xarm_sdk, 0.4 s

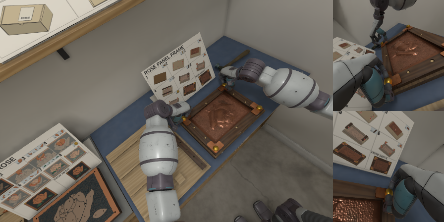R 751 -193 847, 4 1 -100, 97 -25 4, 9, tips 24 38 133, 27 78 135, 9 55 79. L 713 136 847, 2 -4 -100, -23 97 -5, 8, tips 24 -38 132, 27 -79 135, 9 -54 79. Base. Camera 341 328 1607, 52 -16 -84, -52 -84 -16
right.set_servo_cartesian([751.2, -192.5, 847.2, 177.6, -1.0, 75.8])
right.set_gripper_position(62)
right.move_thumb(24.2, 37.7, 132.7)
right.move_index(26.8, 78.2, 135.0)
right.move_middle(8.6, 55.4, 79.4)
left.set_servo_cartesian([713.1, 136.2, 847.0, -177.4, 0.4, -166.6])
left.set_gripper_position(57)
left.move_thumb(24.2, -38.0, 132.5)
left.move_index(26.6, -78.6, 134.7)
left.move_middle(9.0, -54.1, 79.3)
base.move(0.0, 0.0, 0.0)

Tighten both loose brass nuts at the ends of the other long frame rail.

right.set_servo_cartesian([749.0, -192.2, 845.2, 177.5, 0.1, 27.1])
right.set_gripper_position(0)
right.move_thumb(24.9, 43.1, 130.5)
right.move_index(27.6, 72.1, 132.8)
right.move_middle(8.5, 54.9, 80.0)
left.set_servo_cartesian([711.2, 132.7, 845.8, -177.2, -0.1, -215.3])
left.set_gripper_position(0)
left.move_thumb(25.2, -41.7, 131.2)
left.move_index(27.3, -73.4, 132.6)
left.move_middle(9.0, -56.0, 78.8)
base.move(0.1, 0.1, 0.0)
